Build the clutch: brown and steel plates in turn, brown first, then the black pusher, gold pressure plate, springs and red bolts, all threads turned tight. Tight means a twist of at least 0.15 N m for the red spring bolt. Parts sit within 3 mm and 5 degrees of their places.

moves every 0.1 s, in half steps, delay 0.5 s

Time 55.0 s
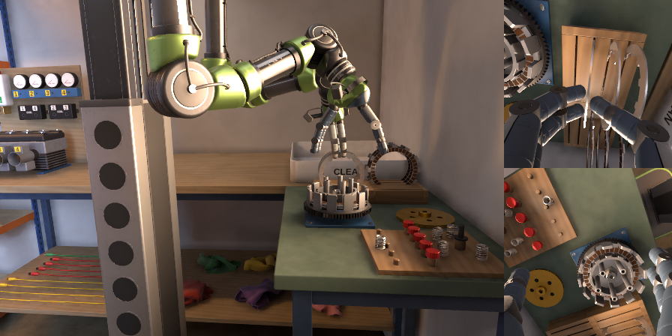C512 R553532451499599489411504545126t500425646i512574647m488574647e467498419 L562545511513599495513504599005t500511643i512489645m488489645e474498532

Lt500494500i500506500m500505500
Lt500495500i500505500m500505500
Lt500493497i500505498m500505498
Lt500484491i500512494m500512494
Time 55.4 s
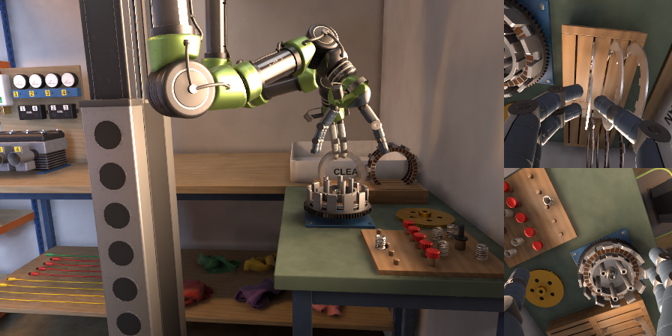C512 R553532451499599489411504545126t500425646i512574647m488574647e467498419 L562545511513599495513503599011t500515646i512487647m488487647e474498532

Lt500476484i500519489m500518489
Lt500476485i500519489m500519489
Li500520489m500520490
hold
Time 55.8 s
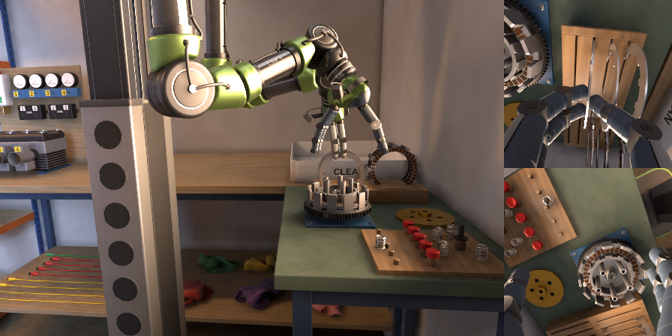C512 R553532451499599489411504545126t500425646i512574647m488574647e467498419 L562545511513599495513504599000t500509646i512492647m488492647e474498532

L498490500
L498460500
L498430500
L498414500494496497500
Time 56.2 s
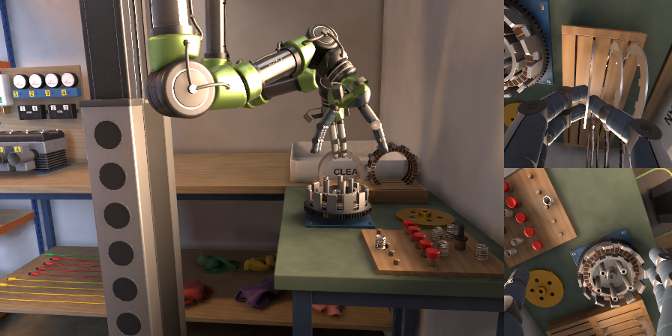C512 R553532451499599489411504545126t500425646i512574647m488574647e467498419 L562545511513599495513504599000t500506645i512493646m488493646e474498532

L496420501487490496500
L494446499477484491500
L492470497468480488500
L489486493464476487500
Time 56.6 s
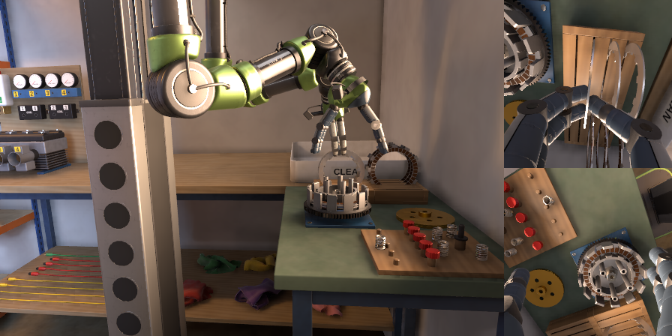C512 R553532451499599489411504545126t500425646i512574647m488574647e467498419 L562542511513599495513504599000t500506644i512494646m488493646e474498532

L485490492462476487500
L482492488462476487500
L480492482460476487500
L477492479460476485500
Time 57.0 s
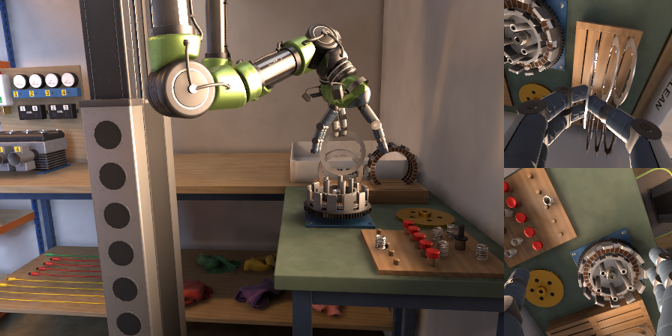C512 R553532451499599489411504545126t500425646i512574647m488574647e467498419 L562529511518598487507512599000t500506644i512494646m488493646e475498532

L475492475462476485500
L472492473462476485500
L470494470462478485500
L467496466460478485500t500478487m500521489
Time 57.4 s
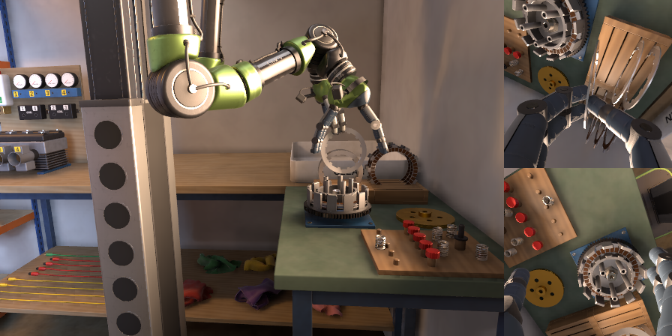C512 R553532451499599489411504545126t500425646i512574647m488574647e467498419 L560528509528590468495535594000t500506644i512494646m488493646e467497533

L467500464460478485500
L467502460460478485500
L464506458460478485500
L464510456460480485500
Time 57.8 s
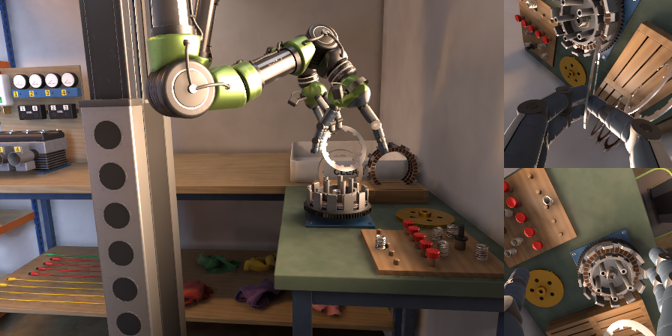C512 R553532451499599489411504545126t500425646i512574647m488574647e467498419 L556526504542578453486556581000t500506644i512493646m488493646e456495535

L464516456460480485500
L466524454460480485500
L466532454460480487500
L470542454458480487500
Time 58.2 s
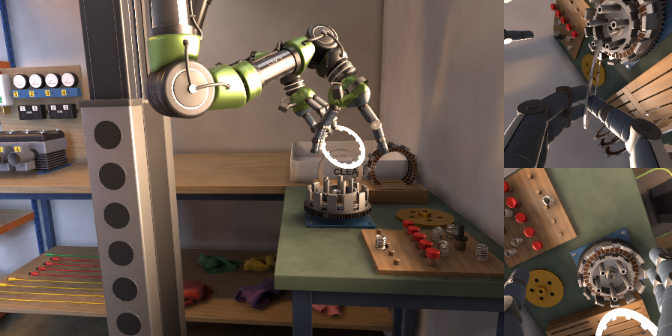C512 R553532451499599489411504545126t500425646i512574647m488574647e467498419 L551526497555561443482575563000t500506644i512493646m488493646e442489539

L472550457460482487500
L477556461462484487500
L481552466468486490500
L489536477477492493500
